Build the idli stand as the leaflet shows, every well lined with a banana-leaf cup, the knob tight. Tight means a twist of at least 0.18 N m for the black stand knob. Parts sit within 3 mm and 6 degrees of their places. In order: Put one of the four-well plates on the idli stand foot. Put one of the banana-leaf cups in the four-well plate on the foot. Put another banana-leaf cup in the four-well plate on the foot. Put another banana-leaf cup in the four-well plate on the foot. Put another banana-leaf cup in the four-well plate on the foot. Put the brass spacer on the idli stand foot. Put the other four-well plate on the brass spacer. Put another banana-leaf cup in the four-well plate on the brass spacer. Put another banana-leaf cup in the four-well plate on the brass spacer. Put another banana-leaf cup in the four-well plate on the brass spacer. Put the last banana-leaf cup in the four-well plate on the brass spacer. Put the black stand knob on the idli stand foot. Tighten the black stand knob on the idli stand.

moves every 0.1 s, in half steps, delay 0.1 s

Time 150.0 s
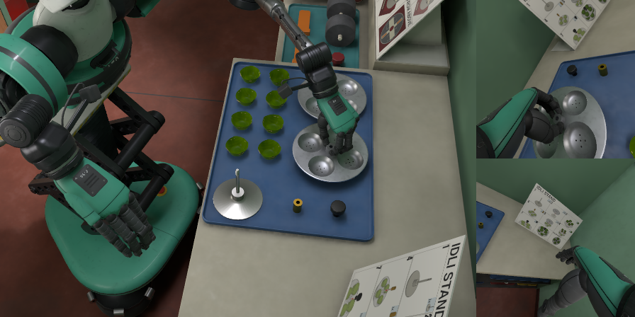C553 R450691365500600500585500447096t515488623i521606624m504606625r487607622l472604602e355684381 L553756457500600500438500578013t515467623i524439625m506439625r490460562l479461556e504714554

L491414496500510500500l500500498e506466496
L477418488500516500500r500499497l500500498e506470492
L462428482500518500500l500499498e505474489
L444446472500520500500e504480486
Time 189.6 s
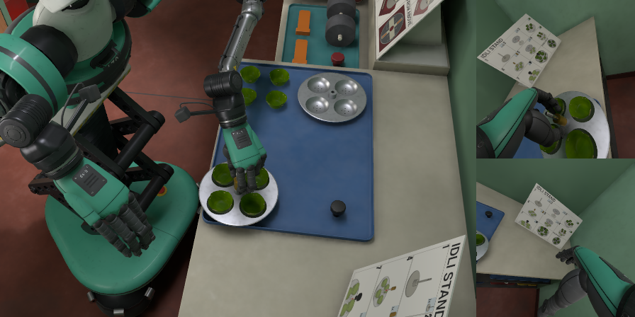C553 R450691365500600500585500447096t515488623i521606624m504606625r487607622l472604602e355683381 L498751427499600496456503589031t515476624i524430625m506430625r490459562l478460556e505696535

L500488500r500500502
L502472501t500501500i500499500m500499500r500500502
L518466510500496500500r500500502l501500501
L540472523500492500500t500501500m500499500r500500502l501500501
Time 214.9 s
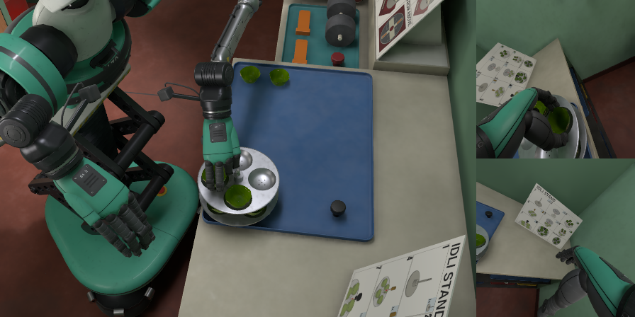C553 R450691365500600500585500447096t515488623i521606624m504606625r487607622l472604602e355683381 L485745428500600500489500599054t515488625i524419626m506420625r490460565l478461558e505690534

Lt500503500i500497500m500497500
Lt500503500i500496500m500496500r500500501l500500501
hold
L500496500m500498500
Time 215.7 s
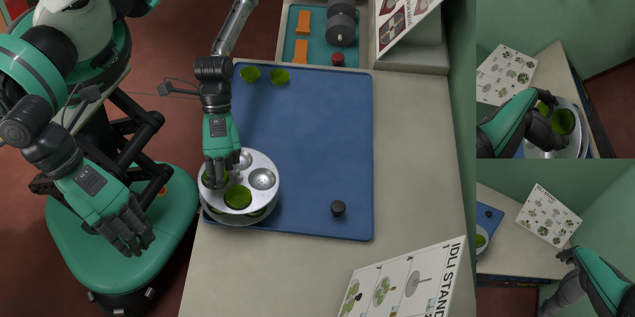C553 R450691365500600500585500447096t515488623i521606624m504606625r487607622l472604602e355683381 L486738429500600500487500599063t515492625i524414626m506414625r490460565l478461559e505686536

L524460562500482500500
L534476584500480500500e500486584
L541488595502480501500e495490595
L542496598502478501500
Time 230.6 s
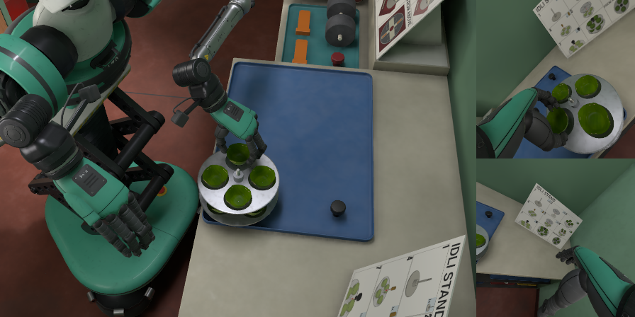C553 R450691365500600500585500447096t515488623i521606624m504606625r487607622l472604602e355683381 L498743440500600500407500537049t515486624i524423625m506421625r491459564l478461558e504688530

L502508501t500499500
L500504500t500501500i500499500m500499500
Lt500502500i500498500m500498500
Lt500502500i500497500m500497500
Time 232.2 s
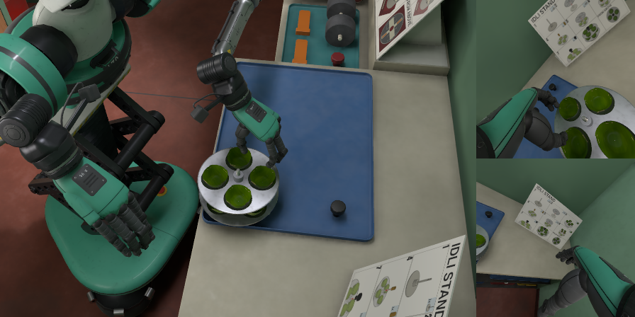C553 R450691365500600500585500447096t515488623i521606624m504606625r487607622l472604602e355684381 L514738434499600501416499553047t515484624i524423625m506422625r491459566l478461559e504687532

L601498460498530499500t500493500i500503500m500503500r500500499e499516487
L601498460496530498500t500498500i500501500m500502500r499500500e497516477
L599500459496532498500t500494499i500504499m500504499r500500499
L599510459496532498500t500502500i500500501m500501500r500500501
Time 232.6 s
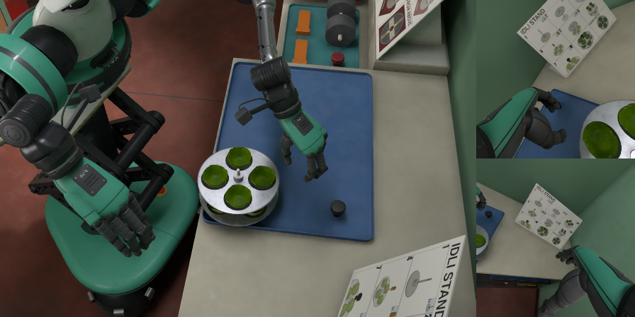C553 R450691365500600500585500447096t515488623i521606624m504606625r487607622l472604602e355683381 L533738426499600501428499569041t515481624i524424625m506424625r490459566l478461559e504690529

L592526462498530499500i500499500
L573548470499524497500i500499500m500499500
L552562478497516497500t500501500
L529562488
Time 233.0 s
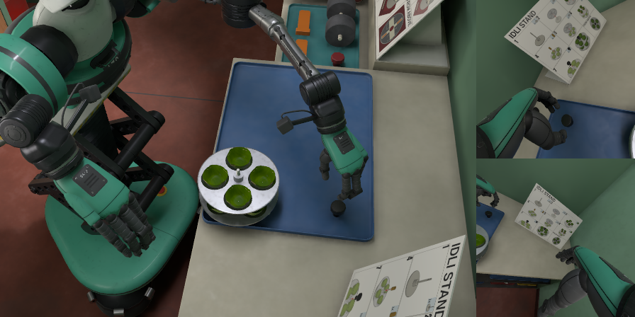C553 R450691365500600500585500447096t515488623i521606624m504606625r487607622l472604602e355683381 L552748419499600501444499583043t515482624i524424625m506424625r490459567l478461559e498699513

L511550494
L503526497
L500508500
hold
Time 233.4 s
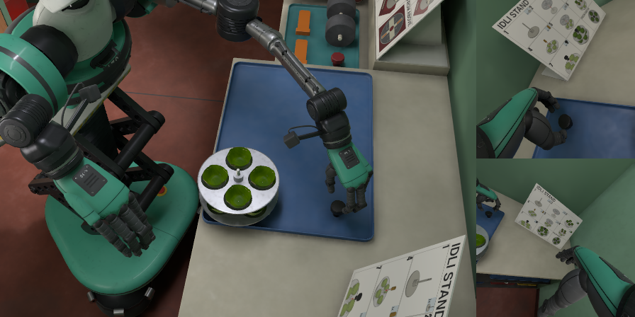C553 R450691365500600500585500447096t515488623i521606624m504606625r487607622l472604602e355683381 L554755418500600500445500583043t515482624i524424625m506424625r490459567l478461559e497703510

hold
L499516497
L499532497t500498500i500502500m500502500
L499534497t500492500i500508500m500508500
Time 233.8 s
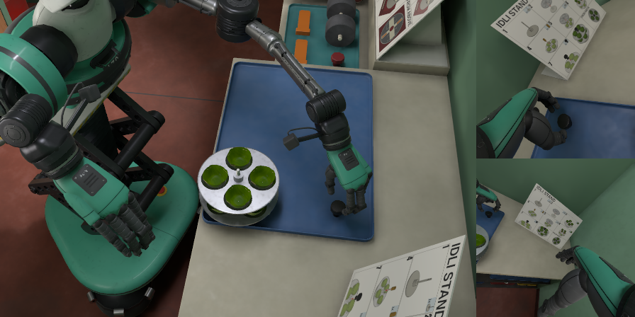C553 R450691365500600500585500447096t515488623i521606624m504606625r487607622l472604602e355683381 L554757418500600500445500583043t515482624i524424625m506424625r490459567l478461559e497703510

L501528498t500498500i500502500m500502500
L500516500t500494500i500502500m500502500r500500499
L497506501t500499500i500502500m500502500
Lt500496500i500505500m500504500
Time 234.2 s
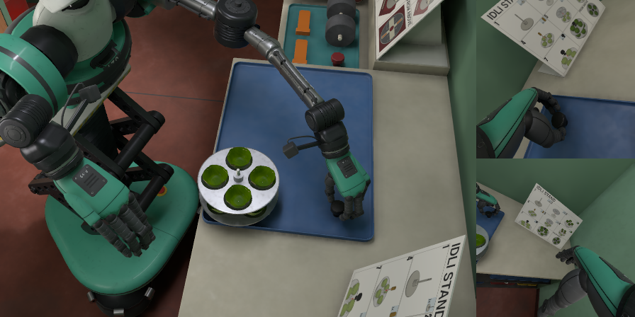C553 R450691365500600500585500447096t515488623i521606624m504606625r487607622l472604602e355683381 L554762418500600500445500583032t515476624i524429625m506429625r490459566l478461559e496706509

L500500500t500496500i500505500m500504500
Li500504500m500504500
Lt500496499i500502499m500502499
L500498500t501489497i499504498m500504498r500500498l501500498
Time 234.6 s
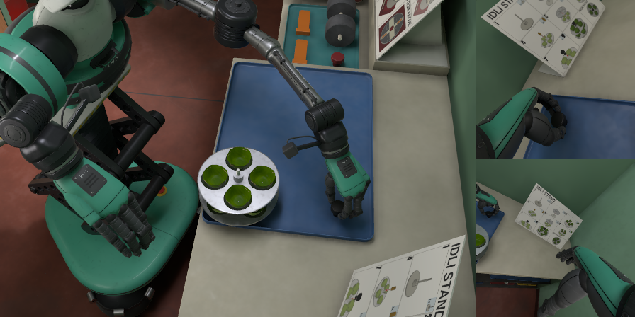C553 R450691365500600500585500447096t515488623i521606624m504606625r487607622l472604602e355683381 L554762418500600500445500583028t515475625i524433625m506432625r490459566l478461559e496706509

L500482500t501483495i499507498m499507497r500500497
L500460500l501499497e507476505
L499438502i499509498m500508498r500500497e508464508
L497422501r500500497l500500498
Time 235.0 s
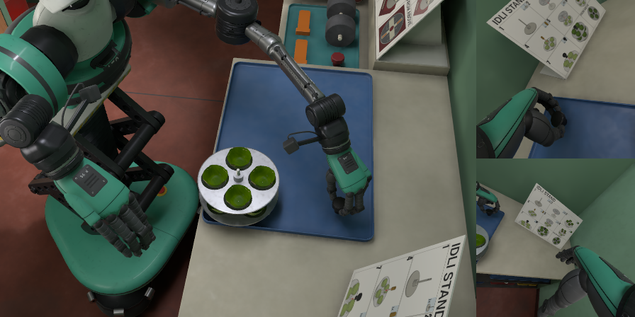C553 R450691365500600500585500447096t515488623i521606624m504606625r487607622l472604602e355683381 L554755418500600500445500583025t515473624i524433625m506432625r490459562l479460556e497702510

L490412502500492500500r500500497l500500498
L481412505500482500500
L465422507500474500500r500500497l500499498
L448440511499466502500
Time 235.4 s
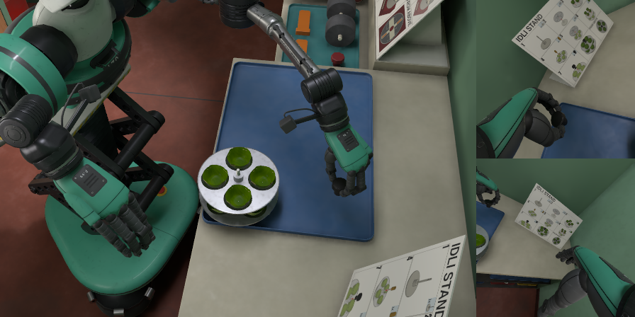C553 R450691365500600500585500447096t515488623i521606624m504606625r487607622l472604602e355683381 L549736418501600499435501576025t515473624i524433625m506432625r490460559l479460554e499693515

L431462515499462502500e510458532
L422480515502462501500r499499498l500499498e504462521
L418492516502464501500e501472513
L418500516502464501500e497478501
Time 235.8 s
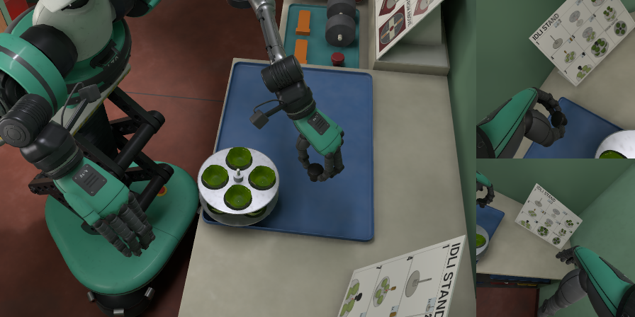C553 R450691365500600500585500447096t515488623i521606624m504606625r487607622l472604602e355683381 L533731421501600499417502555025t515473624i524433625m507432625r490459557l478458552e501685520

L418502516502464501500r500498499e494482493
L416502515501462503500e490482483
L416500515499462502500
L416500515502464501500
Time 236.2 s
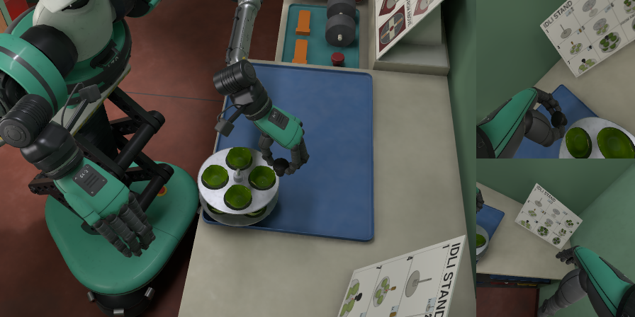C553 R450691365500600500585500447096t515488623i521606624m504606625r487607622l472604602e355683381 L516731424501600498404502530025t515473624i524433625m507432625r490457556l478458551e499681519

L420500514502466501500
L426500512502468501500
L440502508502474501500
L459502505502482501500e487494479
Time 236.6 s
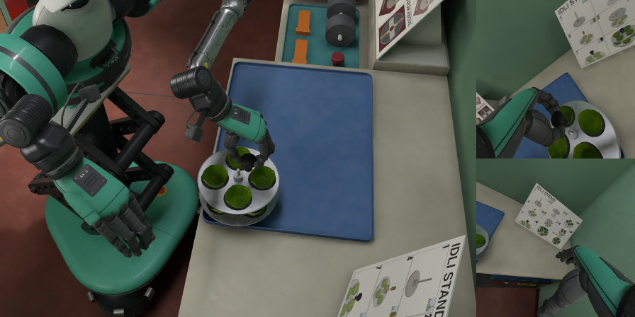C553 R450691365500600500585500447096t515488623i521606624m504606625r487607622l472604602e355683381 L500730427502600498400502507025t515473624i524433625m507432625r490457556l478458551e496680512

L479500504
L493500501
hold
hold
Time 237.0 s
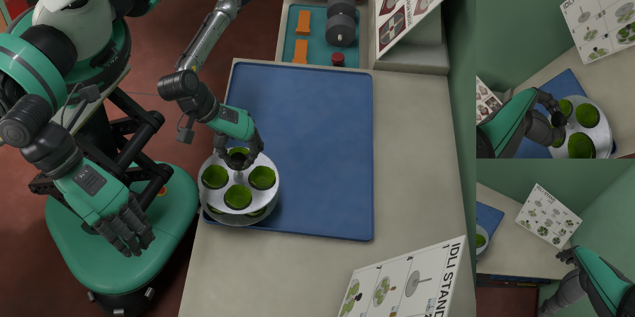C553 R450691365500600500585500447096t515488623i521606624m504606625r487607622l472604602e355683381 L498731427502600498400502503025t515473624i524433625m507432625r490457556l478458551e495680511

hold
hold
L498504499503498499500
L498508499504498500500
L498510499504500500500
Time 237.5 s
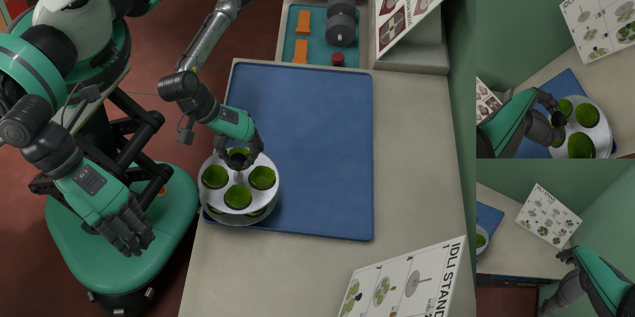C553 R450691365500600500585500447096t515488623i521606624m504606625r487607622l472604602e355683381 L498731427502600500400502502025t515473624i524433625m507432625r490457556l478458551e495680510

L500508500
L500508500
L500510500
hold
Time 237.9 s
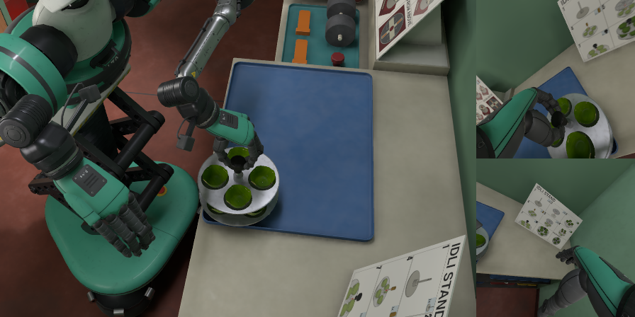C553 R450691365500600500585500447096t515488623i521606624m504606625r487607622l472604602e355683381 L498734427502600501400502503025t515473624i524433625m507432625r490457556l478458551e494681509

hold
hold
L499506502499500502500
L499512502498506504500t502485496m499509496
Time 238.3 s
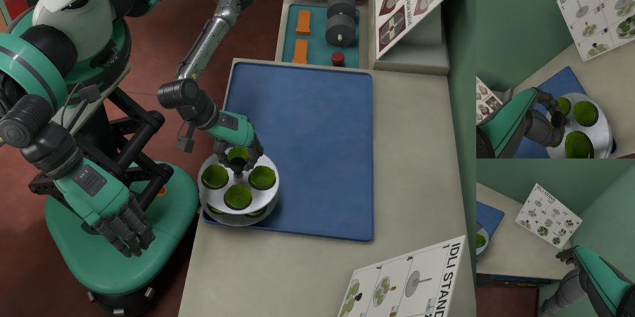C553 R450691365500600500585500447096t515488623i521606624m504606625r487607622l472604602e355683381 L497735427501600501400501503025t515473624i524433625m507432625r490457556l478458551e495681510

L502508501498542504500
L500502500498580504500e534498570
L499502502497596501500
L497500501497598501500t501484496m500507498
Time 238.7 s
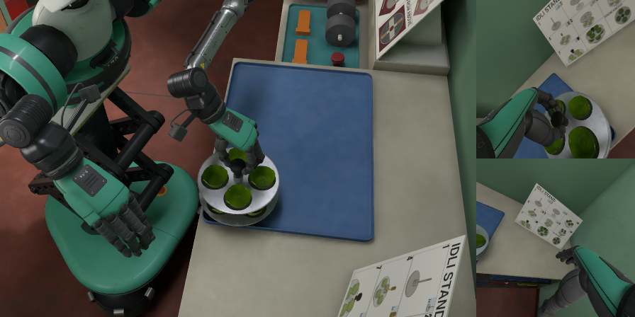C553 R450691365500600500585500447096t515488623i521606624m504606625r487607622l472604602e355684381 L498736427500600500413500550025t516474624i524434625m505433624r490457556l478458551e501682522

L498500499499600502500e525522571
L498500499500600500500
L498500499498598499500
L498500499497596501500
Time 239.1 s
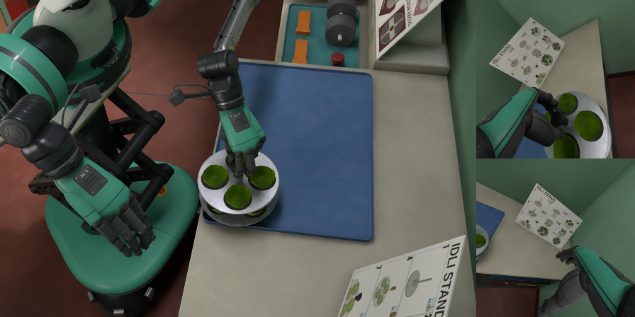C553 R450691365500600500585500447096t515488623i521606624m504606625r487607622l472604602e355684381 L498736427500600501470500595025t516474624i524434625m505433625r490457556l478458551e505688534

L500498500499594502500
L500498500500594500500e499538482
L498498499498598499500
L498498499497600501500
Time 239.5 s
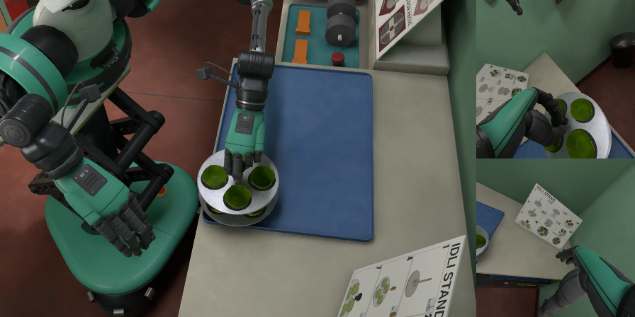C553 R450691365500600500585500447096t515488623i521606624m504606625r487607622l472604602e355683381 L498736427500600501539499592025t516474624i524434625m505433625r490457556l478458551e505697531

L501498498499600502500
L501498498500600500500t500486497i499506499m501506498e466498404
L498498499499600497500t499494499i499503499m500502499
L498498499499598497500t499500500i500500499m499500500e441472393
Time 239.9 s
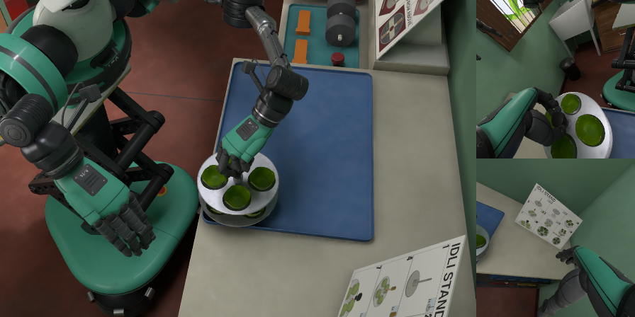C553 R450691365500600500585500447096t515488623i521606624m504606625r487607622l472604602e355683381 L498736427500600500587500549025t517474624i524433625m506433625r490457556l478458551e500699517

L498498499501568498500t499501500i500499500m499499500
Lt499501500i500498500m500498500
L501500503503474499500t499501499i500497500m500497500
L501500503503428499500t499503499i500495500m500495500
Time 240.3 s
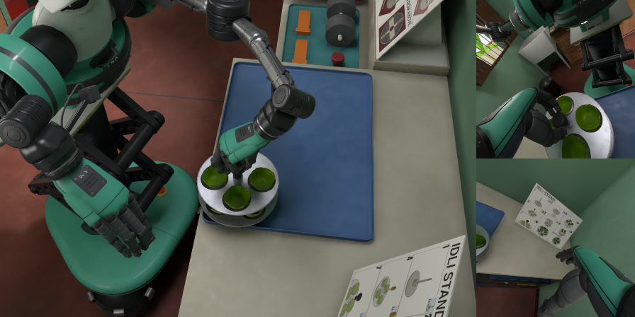C553 R450691365500600500585500447096t515488623i521606624m504606625r487607622l472604602e355683381 L497736427500600499599501515031t517477625i524432625m505432625r490457556l478458551e492696502

L500498504503406499500t499504499i500495500m501495500r500501502l500500503e556508604
L500496504500400500500t499503500r500502506l501502505
L499498502500398500500r500501504l501503504
L499500502500398500500r500503504l500502504e522470583
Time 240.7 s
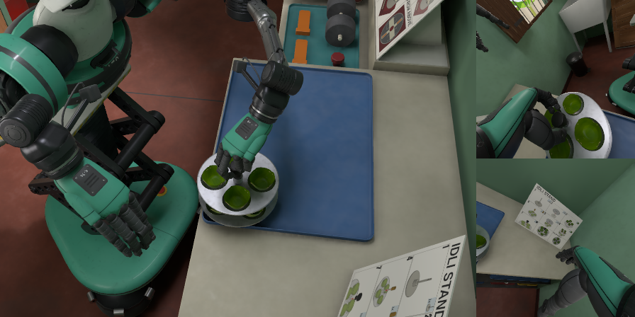C553 R450691365500600500585500447096t515488623i521606624m504606625r487607622l472604602e355683381 L498736427500600501567499574039t516481624i524427625m506426625r490459560l479460555e502697521

L499500502500402500500r500502503l500501504
L499500502500406500500r500501503l500500503
L499500502498408499500r500500502
L500500500498408499500r500500502
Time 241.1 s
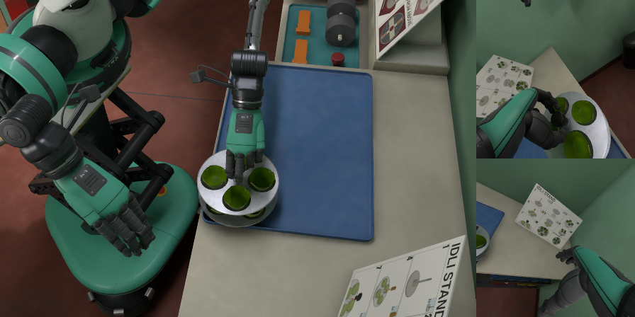C553 R450691365500600500585500447096t515488623i521606624m504606625r487607622l472604602e355683381 L498736427500600501492499600040t515481624i524426625m506426625r490461564l478461559e505687535

L498498499500408500500r500499502e487450479
L500498500501404498500
L502498501501400498500
L500500500501398498500e472472428
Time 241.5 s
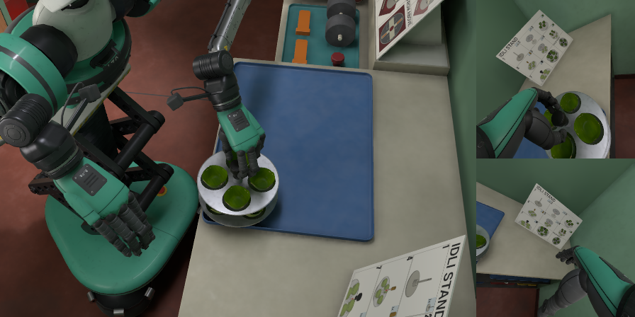C553 R450691365500600500585500447096t515488623i521606624m504606625r487607622l472604602e355683381 L497736427499600500436500577040t515481624i524426625m506426625r490460566l478461559e502679531

L501500498503398499500t500496500i500504500m500504500
L500498500503400499500t500490500i500509500e459488411
L499498502503418499500t500496500i500504500m500504500
L499498502503458499500t500497500i500504500m500504500
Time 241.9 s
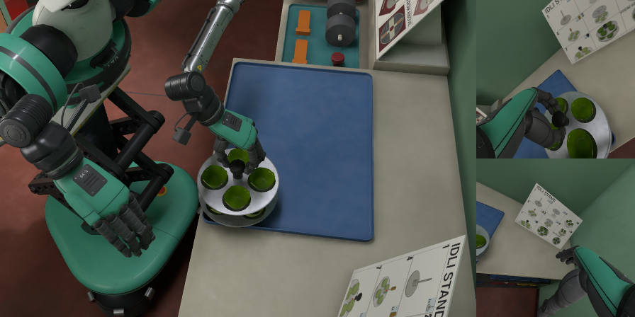C553 R450691365500600500585500447096t515488623i521606624m504606625r487607622l472604602e355683381 L498736427500600499400500508030t515476624i524432625m506430625r490460566l478461559e494675512

L499498502503488499500t500502500i500499500m500504500
Lt500501500m500499500
Lt501494499i499502500m500501500r500500499
L498500499500520500500t501486497i499507498m500504498r500500497l501500497
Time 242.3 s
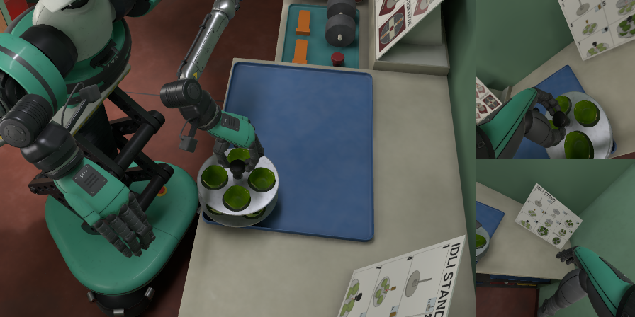C553 R450691365500600500585500447096t515488623i521606624m504606625r487607622l472604602e355683381 L498735427500600500400500502030t515477624i524431625m506432625r490460566l478461559e493676510

L500500500500558500500t501482496i499509498m500507498
L500500500500588500500t501485496i499509498r500500497e534500570
L500500500499598502500t502485496i499509498m500507498r500500497l501499498
L500500500499600502500l501499498e531520576
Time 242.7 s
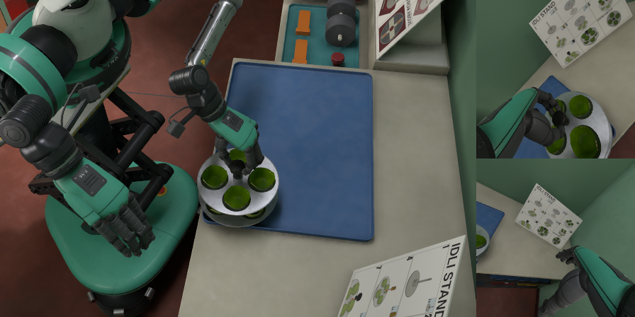C553 R450691365500600500585500447096t515488623i521606624m504606625r487607622l472604602e355683381 L498736427500600501412500548025t515473624i524432625m506433625r490460562l479461556e498676519

L498500499499600502500i499510498r500500497l500500498
L496500500497598501500l500500498e520530556
L497500501497594501500r500499497l500500498
L498498499499592502500
